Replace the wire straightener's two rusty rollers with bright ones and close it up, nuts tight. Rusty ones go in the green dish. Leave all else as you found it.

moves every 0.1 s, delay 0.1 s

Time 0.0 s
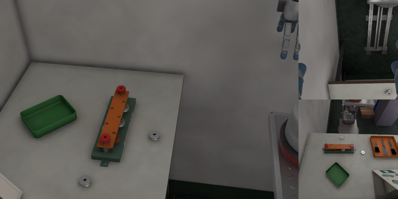C542 R605676515501600501485501401126t518426647i518574647m482574647r482426647e602543451

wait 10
B505500500
B519500500
B535500500
B545500501
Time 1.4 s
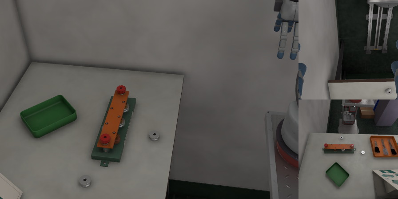C542 R598676516501600501485501401126t518426647i518574647m482574647r482426647e596543452

B543500501
B532500500
B515500500
hold
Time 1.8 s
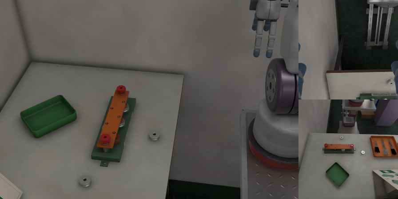C542 R584676518501600501485501401126t518426647i518574647m482574647r482426647e582543454

hold
hold
hold
hold
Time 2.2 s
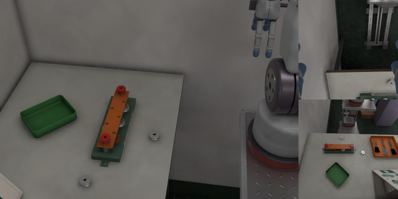C542 R585676518501600501485501401126t518426647i518574647m482574647r482426647e582543454

R489500494500503501500t500502500i500499500m500499500r500501500
R477500488499506501500t500505500i500495500m500495500r500505500
R464502481499510501500t500508500i500492500m500492500r500508500
R455503477500513500500t500510500i500490500m500490500r500510500
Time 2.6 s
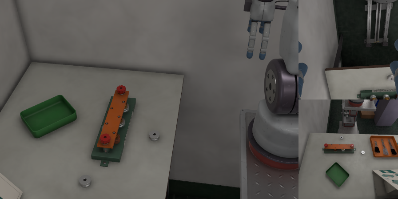C542 R577676514500600500478500403121t518431647i518569647m482569647r482431647e580543451

R449504473500516500500t500510500i500490500m500490500r500510500
R448505473500518500500t500508500i500489500m500489500r500511500
R448507474499519501500t500506500i500489500m500489500r500511500
R448507473499520501500t500505500i500489500m500489500r500511500
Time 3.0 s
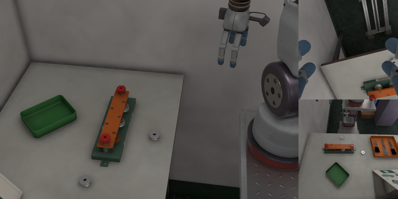C542 R558678504501600500458501409100t518442647i518557647m482557647r482443647e576542447

R448509473500521500500t500505500i500489500m500489500r500511500
R448510473500522500500t500507499i500489496m500489496r500511496
R448511474500523501500t500508500i500489492m500489492r500511492
R448511474500523501500t500509500i500489488m500489488r500511488
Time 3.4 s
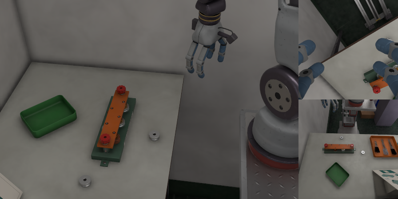C542 R534682492501600500429501429074t518451646i518541644m482541644r482459643e566543446

R447512474499523501500t500509496i500490487m500490487r500510487
R447514474499523501500t500509492i500490491m500490491r500510491
R448515474500522501500t500508489i500490495m500490495r500510495
R449516474500522500500t500509488i500492499m500492499r500508499
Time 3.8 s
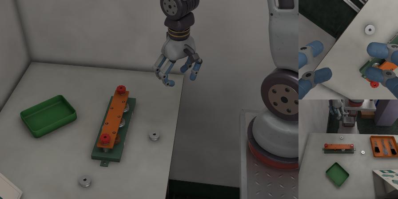C542 R515687482501600500412501452053t518461641i518530631m482530631r482470631e556545448

R449517475500522501500t500509492i500497500m500497500r500503500
R449519475499522501500t500509495i500497500m500497500r500503500
R449520475499521501500t500507498
R449522476500520500500t500506499m500499500
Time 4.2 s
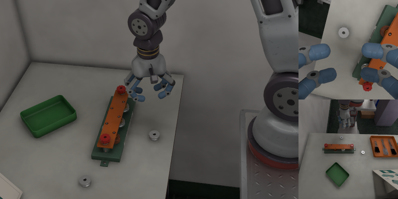C542 R494694471500600500402500481036t518472631i518524631m482524631r482476631e540550447

R452523476500518500500t500503499i500491496m500491496r500509496
R455524478500516501500t500502500i500500499m500500499r500500499
R462522481500513501500i500502500m500501500r500498500
R469519485500510501500i500504502m500504502r500496502
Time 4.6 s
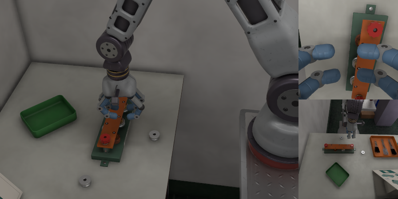C542 R475704461501600500400501506027t518477630i518520629m482520629r482480629e523559445

R478515489500507501500
R485512493500505501500
R492506496
R497502499
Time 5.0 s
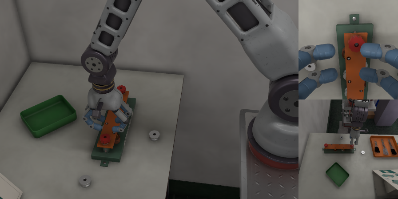C542 R466710457500600500401500516030t518477630i518523631m482523631r482477631e513566443

hold
R500500500
R500501500499504500500
R497506501499521500500
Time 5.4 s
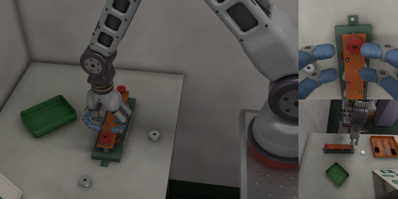C542 R466710456500600500402500517030t518477630i518523631m482523631r482477631e513566443

R495512502500541500500
R494517502500554499500
R495517502500559499500
R497518502501561500500
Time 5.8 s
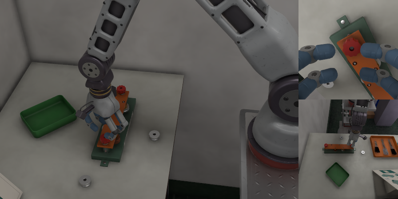C542 R464715457500600499427501569030t518477630i518523631m482523631r482477631e510569444

R498517501501561500500
R499518500500561500500
R499517500500559500500
R500514500501550500500
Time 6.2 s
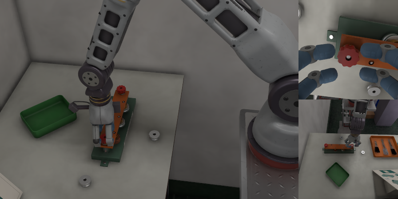C542 R463722457500600500506500600030t518477630i518523631m482523631r482477631e505575446

R499511500501539500500
R500506500500523500500
hold
hold
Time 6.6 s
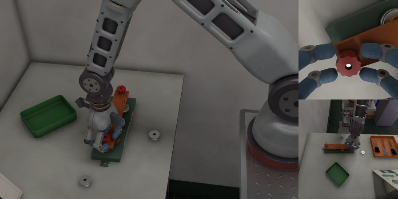C542 R463726457500600500551500586030t518477630i518523631m482523631r482477631e502578446

hold
R500500500500499500500t500503500i500498500m500498500r500502500
R500500500500498500500t500507500i500495500m500495500r500505500
R500500500500497500500t500506500
Ri500495500m500495500r500505500
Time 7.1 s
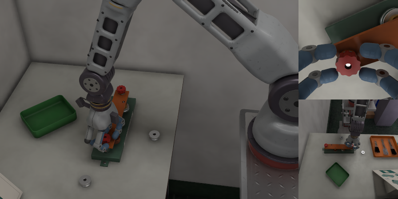C542 R463726457500600500549500587025t518480630i518521631m482521631r482479631e502578446

R500500500500498500500t500502500i500495500m500495500r500505500
R500500500500494500500i500495500m500495500r500505500
R500500500500474500500t500502500i500495500m500495500r500505500
R500500500500454500500t500503500i500495500m500495500r500505500
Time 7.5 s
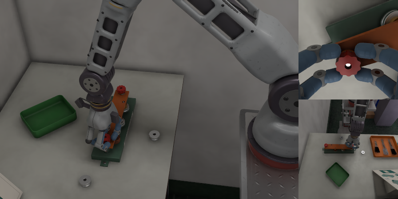C542 R463726457500600500542500591014t518484630i518515631m482514631r482486631e502578446

R500500500500443500500t500504500i500499500m500495500r500505500
R500500500500440500500t500501500m500501500r500501500
R500500500499440501500t500500499i500495498m500497498r500504498
R500500500499440501500t500503497i500491495m500493495r500507495
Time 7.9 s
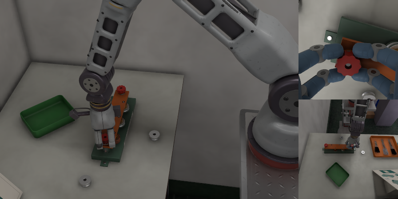C542 R463726457500600500463500593011t518487631i518514631m482512631r482488631e502578446

R500500500500440500500t500505496i500488493m500490494r500510493
R500500499500440500500i500490494m500491495r500509494
R500499499500440500500t500504498i500491495m500492496r500508496
R500498499500440500500
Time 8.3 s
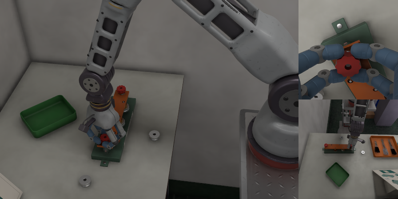C542 R463726458500600500406500533007t518488629i518511630m482509629r482490629e502578447

R500499499500439500500
R500499499499439500500
R501499499499440500500
R501499499500440500500
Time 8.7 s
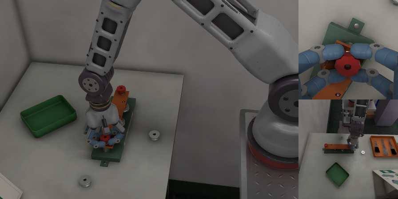C542 R463726458500600499413500450007t518488629i518511630m482509629r482490630e502578447

R501499499500440501500
R501499500500440500500
R501499500500440500500
R501499500500440500500
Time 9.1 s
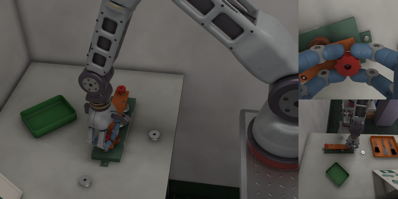C542 R463726457501600500481500402007t518488629i518511630m482509629r482490630e502578446

R501499500499440500500
R500499500499440500500
R500499500500440501500
R500499500500444501500
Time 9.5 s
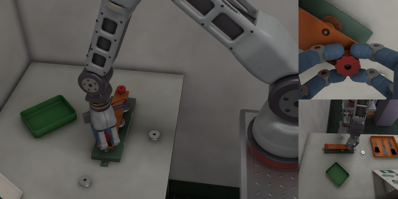C542 R463726457501600500561500421007t518488629i518511630m482509629r482490630e502578446

R500499500500463500500
R500499500500485500500
hold
hold
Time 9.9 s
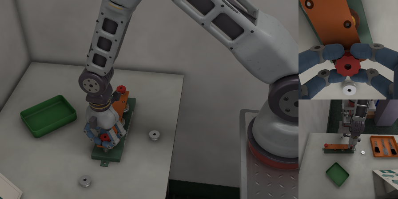C542 R463726457500600501589500454007t518488629i518511630m482509629r482490630e502578446

hold
hold
R500498500
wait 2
R500498500500501500500t500503498i500494496m500495497r500507496
R500498500500502500500t500501499i500498499m500498499r500502499
R500498500500502500500t500499500i500501500m500501500r500499500
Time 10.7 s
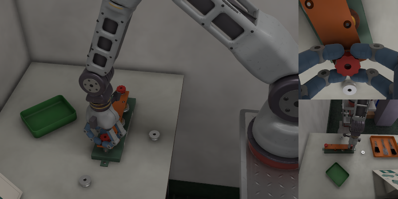C542 R463726457500600501588500453007t519488629i518511630m482509630r482489630e502578446

R500498500500502500500
R500499500500503500500t500499500r500499500
R500499500500507500500i500501499m500500499
R500499500500526500500t500497499i500503499m500502499r500497499
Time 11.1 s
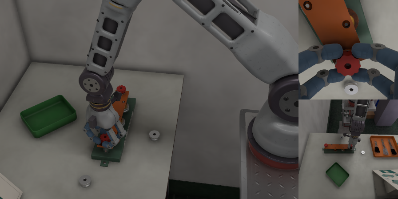C542 R463726457500600501586500450010t519486630i518512631m482511630r482488630e503578446

R500499500500547500500t500494500i500507499m500507499r500493499
R500500500500559499500t500494500i500507500m500508500r500492500
R500500500500562499500t500497501i500505501
R500500500500562500500t500500501i500501501m500502501r500498501
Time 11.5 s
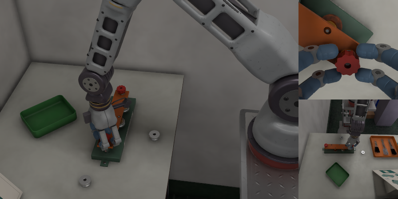C542 R463725457501600500527500404023t519480630i518519630m482518630r482481630e502578446

R501500500500562500500r500501501
R500501500500562500500t500501500
R500500500500562499500t500501500r500501500
R500500500500562499500
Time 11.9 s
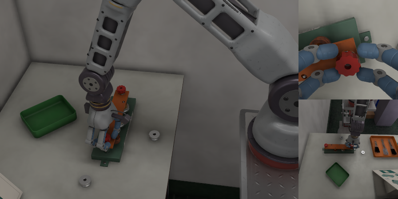C542 R463726457500600500442500418022t519481630i518519631m482519630r482481631e503578446

R500500500500562500500
R500500500501562500500
R500500500501562499500
R500500500500562499500
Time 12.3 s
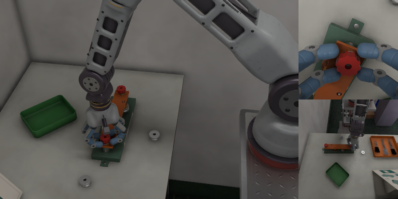C542 R463725457500600500400500493021t519482630i518519631m482518630r482482631e503578446

R500500500500562500500
R500500500500562500500
R500500500500562500500
R500500500501562500500
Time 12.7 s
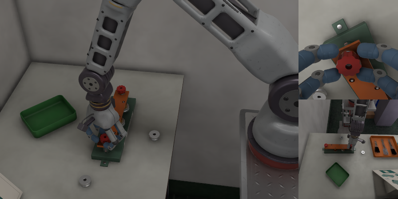C542 R463726457500600499431500573021t519482630i518519631m482518630r482482631e503578446

R501500500501562500500
R500500500500562500500
R500500500500562500500
R500500500500562499500
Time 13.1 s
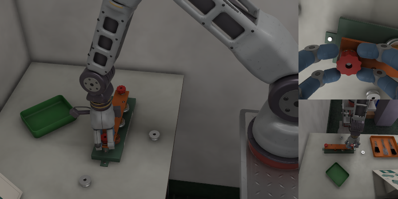C542 R463725457499600500513500599021t519482630i518519631m482518630r482482631e503577446

R500500500500562499500
R500500500500562500500
R500500500501562500500
R500500500501562499500
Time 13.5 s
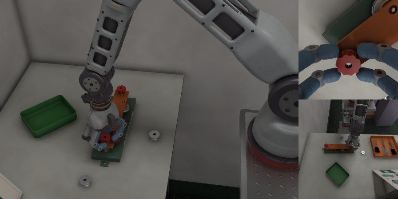C542 R463726457500600500585500553021t519482630i518519631m482518630r482482631e503578446

R500500500500558499500
R500500500500538500500
hold
hold
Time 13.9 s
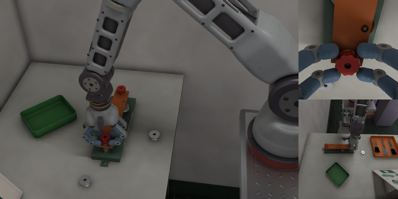C542 R463726457500600500600500500021t519482630i518519631m482518630r482482631e503578446

R500500500500500500500
hold
Rt500501500i500498500m500498500r500502500
R500500500500499500500t500504500i500495500m500495500r500505500
R500500500500498500500t500504500
R500500500500497500500t500504500i500495500m500495500r500505500
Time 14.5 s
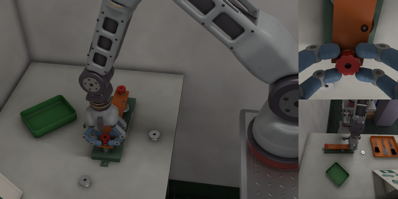C542 R463726457500600500600500501015t519485630i518515631m482515630r482485631e503578446

Rt500503500i500495500m500495500r500505500
R500500500500498500500t500501500i500498500m500495500r500505500
R500500500500494500500t500499499m500499499r500501499
R500500500500474500500t500501498i500495497m500497497r500504497
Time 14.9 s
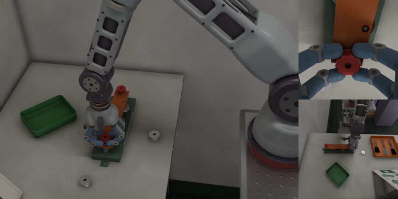C542 R463725457500600500600500506012t519486631i518513631m482511631r482488631e503578446

R500500500500452500500t500504497i500492495m500494496r500507495
R500500500500440500500t500504498
R500499500499438500500i500493496r500506497
R500499500499438500500t500503499i500492496m500494497r500506497
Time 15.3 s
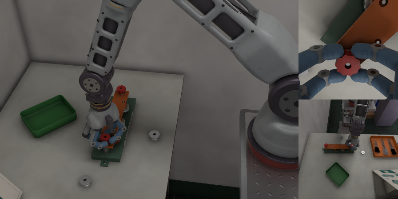C542 R463726457500600500568500573009t519487629i518512630m482510629r482490629e503578446

R500499500499438501500t500504498i500491495r500507496
R500499499500438501500m500493496
R500499499500438500500
R500499499500438500500i500491495
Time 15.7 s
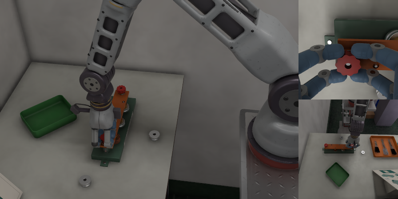C542 R463726457500600500487500599007t519488629i518512630m482510629r482491629e503578446

R500499499500438500500
R500499499500438500500
R500499499499437500500
R500499499499437500500
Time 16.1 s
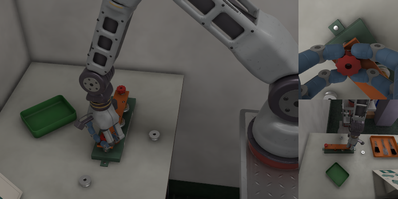C542 R463726458500600500415500552007t519488629i518511630m482510629r482491629e503578447

R500499499500438500500
R500499498500438500500
R500499498500438500500
R501499499500438500500
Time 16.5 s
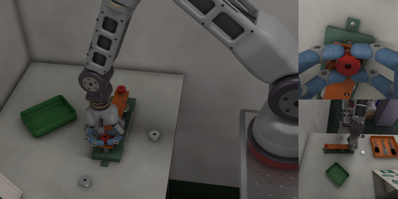C542 R463726458500600500406500467007t519488629i518511630m482509629r482490629e503578446

R501499499500438500500
R501499499500438500500
R501499499499438500500
R501499499499437500500
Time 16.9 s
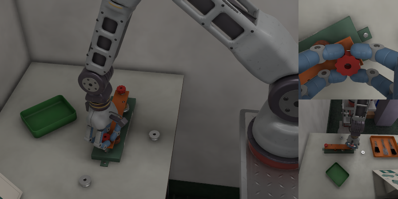C542 R463726457500600500465500406007t519488629i518511630m482509629r482490629e502578446

R501499499500437501500
R501499499500438501500
R501499500500438500500
R501499500500438500500
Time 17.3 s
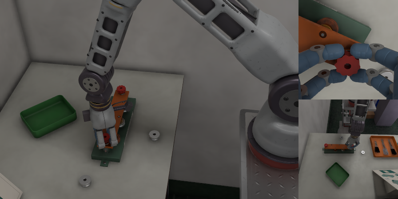C542 R463725457500600500551500414007t519488629i518511630m482509629r482490629e503578446

R500499500500442500500
R500499500500463500500
R500499500500485500500
hold
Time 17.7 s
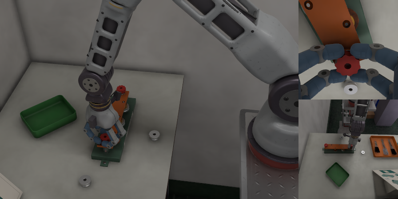C542 R463725457500600501589500454007t519488629i518511630m482509629r482490629e503578446

hold
R500499500500501500500t500502499i500494497m500495498r500505498
R500499500500502500500t500501500i500498499m500498499r500502499
R500499500500502500500t500499500i500501500m500501500r500499500
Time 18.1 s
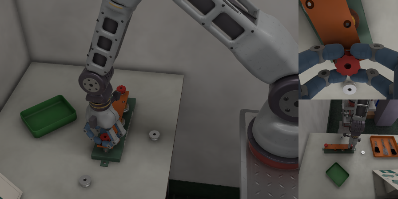C542 R463725457500600501588500453007t519488629i518511630m482509629r482490630e503578446

R500499500500503500500
Rt500499499
R500500500500506500500i500501499m500501499r500499499
R500500500500526500500t500497499i500503499m500503499r500497499
